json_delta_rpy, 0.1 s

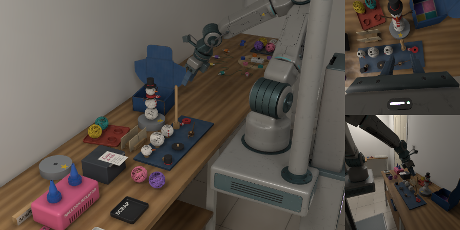R 452 -214 244, 45 -2 -89, -6 -100 0, 40. Base. Camera -260 1284 952, 41 -79 -46, -89 -46 -1

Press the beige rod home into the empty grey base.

{"arm": {"position": {"x": 14.6, "y": -1.4, "z": -3.2}, "rotation": {"roll": 0.4, "pitch": 1.8, "yaw": -2.5}}}
